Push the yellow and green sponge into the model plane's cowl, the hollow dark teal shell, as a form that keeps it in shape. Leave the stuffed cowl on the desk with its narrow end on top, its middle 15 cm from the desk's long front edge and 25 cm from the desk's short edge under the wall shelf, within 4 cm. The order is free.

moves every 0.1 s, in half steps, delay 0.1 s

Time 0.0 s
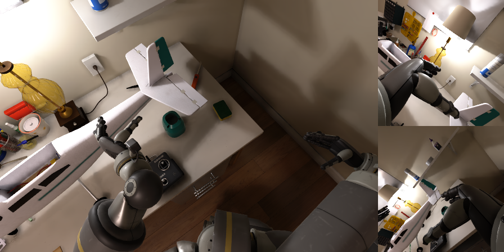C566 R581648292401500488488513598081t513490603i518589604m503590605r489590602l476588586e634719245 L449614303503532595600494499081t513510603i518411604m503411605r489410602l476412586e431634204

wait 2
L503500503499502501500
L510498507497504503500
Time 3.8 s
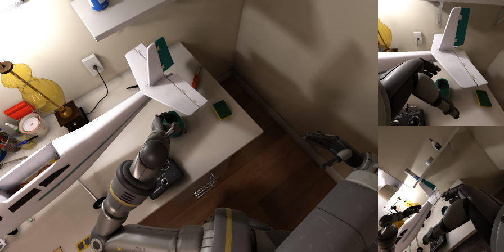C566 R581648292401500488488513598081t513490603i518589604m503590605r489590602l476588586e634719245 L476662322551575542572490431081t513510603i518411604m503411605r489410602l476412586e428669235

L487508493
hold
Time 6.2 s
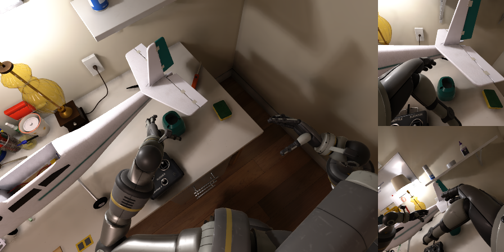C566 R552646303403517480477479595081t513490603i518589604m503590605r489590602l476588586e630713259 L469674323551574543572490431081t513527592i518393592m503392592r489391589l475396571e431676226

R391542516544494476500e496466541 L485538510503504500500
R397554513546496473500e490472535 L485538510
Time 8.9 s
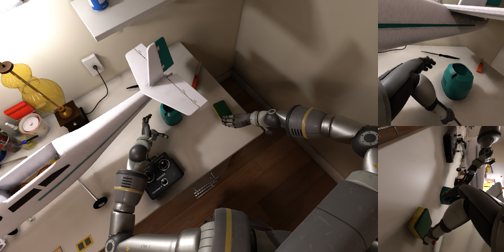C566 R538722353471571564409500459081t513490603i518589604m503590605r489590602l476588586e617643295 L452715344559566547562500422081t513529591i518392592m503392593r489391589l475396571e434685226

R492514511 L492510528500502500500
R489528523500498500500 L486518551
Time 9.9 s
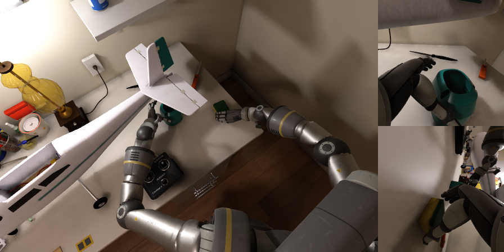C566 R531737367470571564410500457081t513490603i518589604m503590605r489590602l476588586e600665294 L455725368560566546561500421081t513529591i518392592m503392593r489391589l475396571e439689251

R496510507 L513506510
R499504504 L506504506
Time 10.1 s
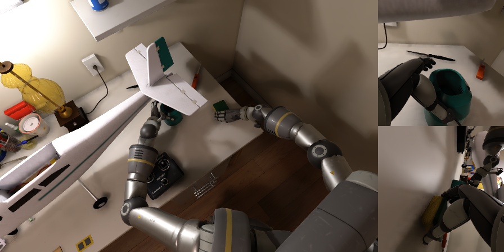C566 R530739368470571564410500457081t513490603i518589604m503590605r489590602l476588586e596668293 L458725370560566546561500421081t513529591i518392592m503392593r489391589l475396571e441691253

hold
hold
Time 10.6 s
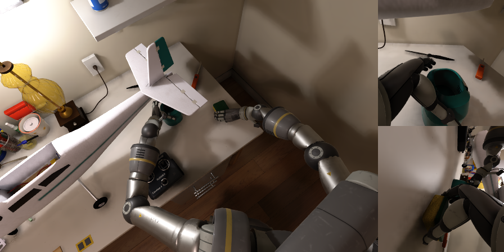C566 R530740369470571564410500457081t513490603i518589604m503590605r489590602l476588586e595669293 L459726371559566546561500421081t513529591i518392592m503392593r489391589l475396571e442692253

Rt500510501i500490501m500490500r500490500l500493504 Lt500491507i500510507m500509507r500509507l501508508
Rt500511500i500490500m500489500r500490500l500493503 Lt500491506i500511507m500510507r500510507l501509508
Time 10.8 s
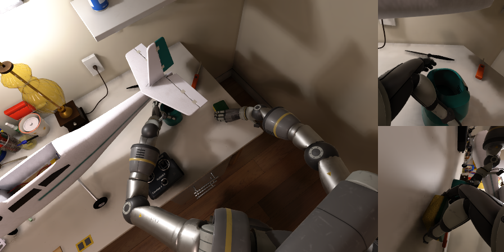C566 R530740368470571564410500457081t513493604i518585605m503586605r490586602l476586587e595669293 L459726371559566546561500421081t513526594i518396594m503395595r489394592l476399575e442692253

Rt500510500i500490500m500489500r500490500l501492503 Lt500493504i500511507m500511507r500511507l500510508
Rt500510500i500490500m500489500r500489500l501492502 Lt500495503i500510506m500511505r500511506l500510507
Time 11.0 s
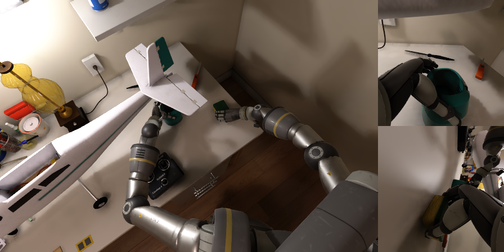C566 R530740369470571564410500457066t513500605i518578606m503579605r490580602l476581590e595669293 L459726371559566546561500421081t513520598i518402599m503401600r489400597l476404580e442692253

Rt500511500i500489500m500489500r500489500l500491501 Li500510505m500500499r500511503
Rt500513500i500489500m500488500r500489500l500490501 Lt500503498i500500499m500500499r500504501l500502501
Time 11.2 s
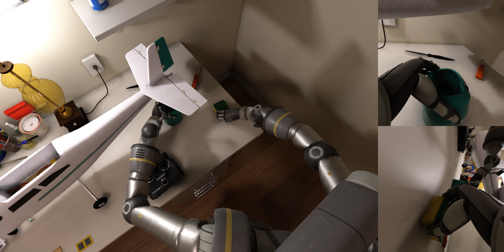C566 R530740369470571564410500457057t513503604i518573606m503573605r490573602l477576591e595669293 L459726371559566546561500421081t513517600i518408603m503406603r489407601l476411585e442692253

Rt499500500i500489500m500489500r500493500 Lt500499499i500500499m500501500r500501500
Rt500505500i500498500m500499500l500496500 Lt501497500i499499499
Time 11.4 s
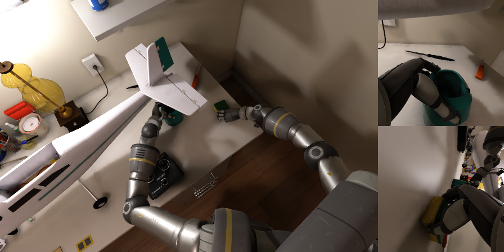C566 R530739369470571564410500457049t513507605i518568606m503568606r489567602l477569592e595669293 L459726371559566546561500421081t512519599i518410604m503406602r489413602l476414587e442692253

Rt500513499i500497499m500499499r500497500l500497500 Lt501493503i499502501m500505503r500502500l500501501
Rt501520499i500495499m500498499 Lm500503502
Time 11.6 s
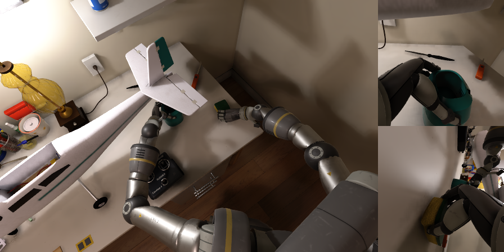C566 R530740368470571564410500457048t512504604i518565606m503565606r489564602l477566592e595669293 L459726371559566546561500421081t513519598i518409604m503408603r489412602l476413586e442692253

Rm500496499 Lt500495502
Rt501515498i500492499m500495499r500496500l500497500 Lt498495502i499503501m500503501r500502501
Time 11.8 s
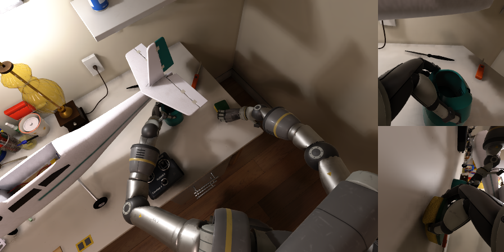C566 R530740368470571564410500457043t513510605i518566605m503566605r489564603l477564592e595669293 L459726371559566546561500421081t514517600i518409604m503408605r489413602l476414587e442692253

Rt501514498i500492499m500494499r500495500l500496500 Lt498494501i499504501r500503501
Ri500492499m500494499 Lt498493502m500504500
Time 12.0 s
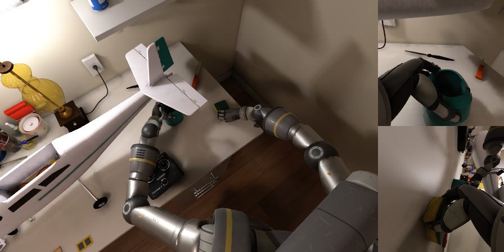C566 R530740368470571564410500457039t513514605i518565605m503565605r489563603l477563592e595669293 L459726371559566546561500421081t514517600i518409604m503408605r489413602l476414587e442692253

Rt500513498i500492499m500494499r500495499l500497500 Lt498492502i499504501m500505500
R500498500t500513498i500492499 L500500500t498492503i499504502m500506501r501502500
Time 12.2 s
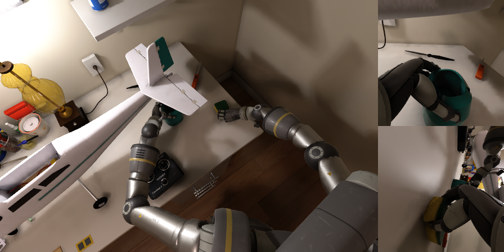C566 R530740368470571564410500457036t513515604i518564605m503564605r489561603l477561592e595669293 L459726370559566546561500421081t514516600i518410604m504408605r489413602l476414587e442692253

R500490500i500492499m500495499r500496499l500498500 L501496499
R500476500499500501500t501513497m500495499r500496500l500498500 L507492496500502500500
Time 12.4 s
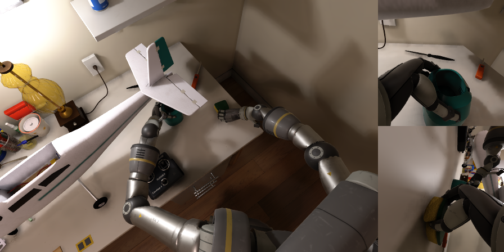C566 R530739368470571564410500457034t513516604i518562605m503562605r489559602l477559592e595669293 L459726370559566546561500421081t514515600i518410604m504407604r489413602l476415587e442692253

R500456500493504504500t500514497i500492498m500495499 L521488487500506500500t497493502i499506502r502503501
R501442496486512509500m500495499r501496500l500498500 L537488474500508500500
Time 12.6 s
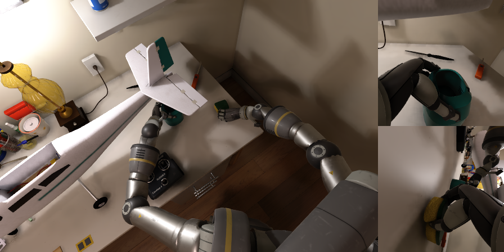C566 R530737368470571564410500457032t513517604i518561605m503561605r489558602l477558592e597666294 L459725370560566546561500421081t514515601i518409603m503407604r489413602l476415587e441691253

R501436493473522516500m500495499 L552492464500510500500
R500434489461530523500e540456505 L565496457501514499500
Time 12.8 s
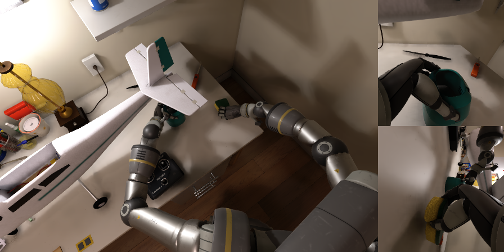C566 R530733368470572562409497459031t514518604i518560605m503561605r489558603l477557592e600661295 L462724368561566544559500419081t513514601i518409604m503407604r489413602l476415587e440691251

R501434487452536529500e544464504 L570500454501516499500
R504434487448538530500e545464503 L572500453500516500500
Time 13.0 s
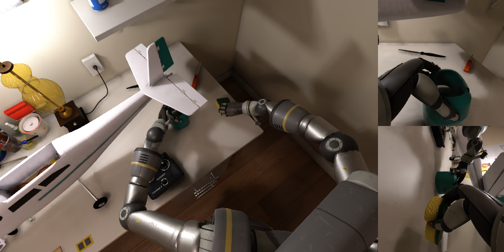C566 R530724367470579554405483473030t513518604i518560605m503560605r490557603l477556592e603656295 L470723363563566541555500416081t512514601i518409604m503407604r489413602l476415587e440691248

R503434486446538531500e538460501 L570500454500514500500t499494501i498505501m500508501
R500436486446540531500e531454500 L569500456500514500500
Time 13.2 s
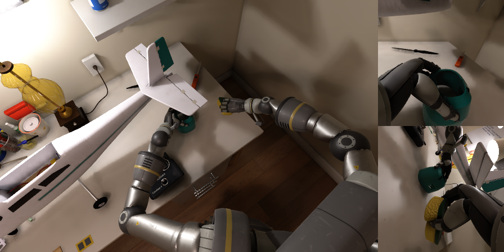C566 R530717365468584543405469491030t513518604i518560605m503560605r490557603l477556592e608652296 L478723358565566538550500413081t512514601i518409604m503407604r489413602l476415587e440692245

R494444480446542531500i500493499e528458497 L569498453499516499500
R486456472446540531500e528472497 L569498453499516499500
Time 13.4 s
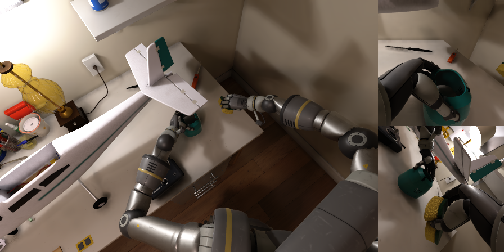C566 R530711363463588531410458512030t513518604i518560605m503560605r490557603l477556592e612647296 L485723353567566534545500411081t513515601i518410604m503408604r489413602l476415587e440693242

R477468466446540531500e530492496 L566502456500514500500
R469478461446540531500t500513497m500495499e531512497 L561504461500512500500
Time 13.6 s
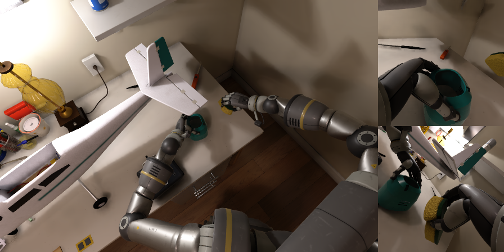C566 R529705360457588520419453534030t513518604i518560605m503560605r490556603l477556592e615643295 L492723348569566530540500408081t513515601i517411604m503408604r489413602l476415587e440694240

R463480458448540533500r500497499l500499500 L546506470500510500500
R463484455449540531500 L530510481500508500500
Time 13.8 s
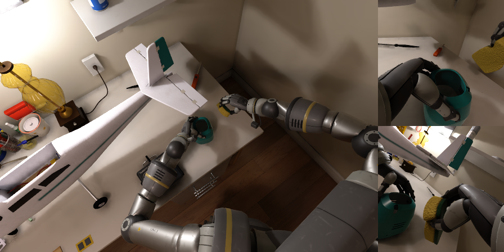C566 R525703355449585509431453555029t513518604i518560605m503559605r490556603l477556592e618644295 L499723343570566527536500407081t513515601i517411604m503408604r489413602l476415587e441696239

R464486456451538530500 L514510491
R469486461454534527500 L504508496
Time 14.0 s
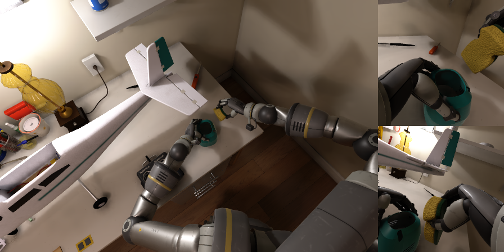C566 R521701350440580502446458573029t513518604i518560605m503559605r490556602l477556592e622650294 L503724341571566525533500406081t513515601i517411604m503408604r489413602l476415587e442697238

R477488472466526520500 L500504500
R484492482479516513500 Lt497494501i499503501
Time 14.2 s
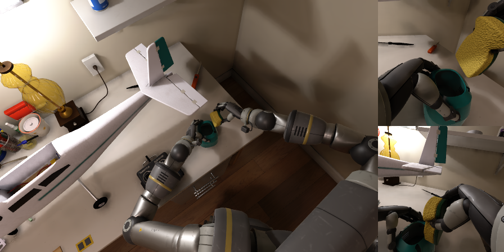C566 R518700347434575498457465583029t514518604i518560605m503559605r490556602l477555592e625660293 L503725340571566525533500405081t513515601i517411604m503408604r489413602l476415587e442697238

R491498492490508507500t500512498
hold
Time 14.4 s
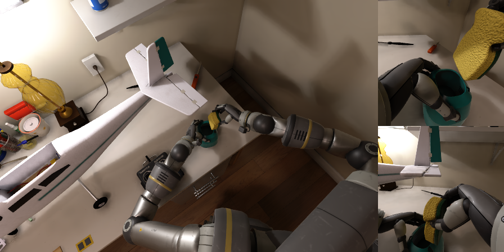C566 R515698343428569495468473591029t514518604i518560605m503559605r490556602l477555592e625666291 L503725340571566525533500405081t513515601i517411604m503408604r489413602l476415587e442697238

R500500500500500500500
Rt500512498
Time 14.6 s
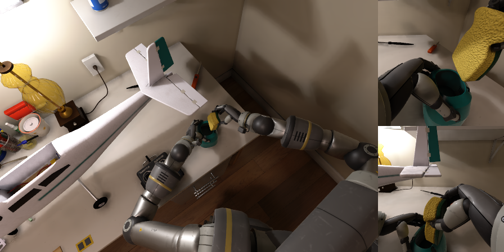C566 R515698343427568495469474592029t513518604i518560605m503559605r490556602l477555592e625667291 L503725340571566525533500405081t513515601i517410603m503408604r489413602l476415587e442697238

Rt500510498i499494499r500497500l500499500
R499502499t500508499i500495500m501497500
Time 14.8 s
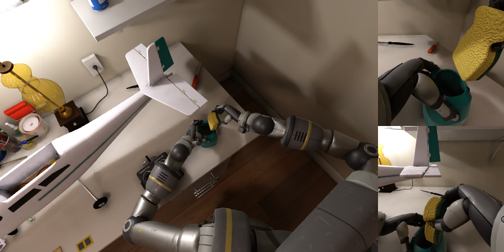C566 R515698343427568495469474591029t513517604i518559605m503559605r490556602l477555592e625667291 L503725341571566525533500405081t513515601i517410604m503408604r489413602l476415587e442697238

R493504499t500507499i500496500 Lt496495501m500508502r503504501
R482506496
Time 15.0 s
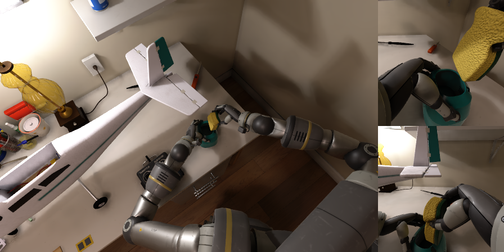C566 R515698343427568495469474591030t514517605i517560605m503559605r489555603l476555592e625667291 L503725341571566525533500405081t513515601i517410604m503408604r489413602l476415587e442697238

R472510495t499507499m500497499
R466514492t499507499i500496499
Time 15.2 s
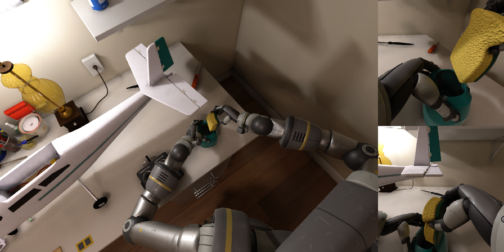C566 R514698343427568495469474591032t514515605i518561606m504559606r489555603l476554592e624668291 L503725341571566525533500405081t513515601i517410604m504408604r489414602l476415587e442697238

R473520493t499506499 Lt496494501i499502501r502502500
R482524493
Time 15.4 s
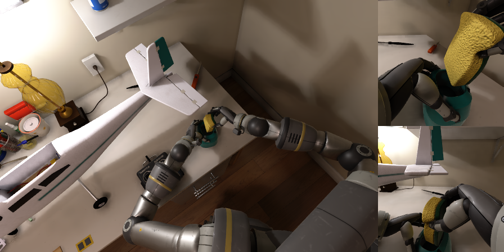C566 R510700342427568495469474591034t513514605i518561606m503559606r489555603l476554592e621670291 L503725341571566525533500405081t513515601i517411604m504408605r490414603l476415587e442697238

R494524492t500512499i500494499m500496499
R503520486t500517497i500492498m500495498
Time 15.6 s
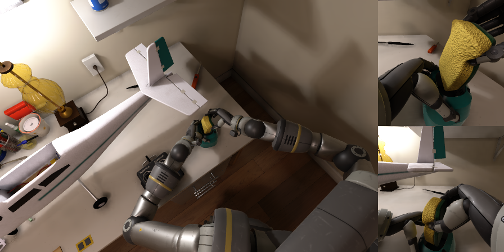C566 R508702341427568495469474591035t513512605i518561606m503559606r489555603l476554592e619673291 L503725341571566525533500405081t512515601i517410604m504408605r490413602l476415587e442697238

R508514477t500520497i500490498 Lr502504501
R508508474499500499500
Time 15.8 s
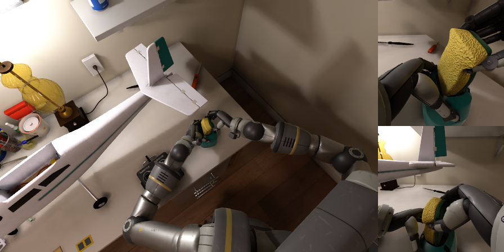C566 R508705340427568495469474591033t513514605i518560606m503559605r489555603l476554592e619675290 L503725341571566525533500405081t512515601i517409604m504408605r490413602l476415587e442697238

R507510482494500497500t500514497i499493498m500496499
R501514493491500497500t500509498i499495499r500497499l500499500
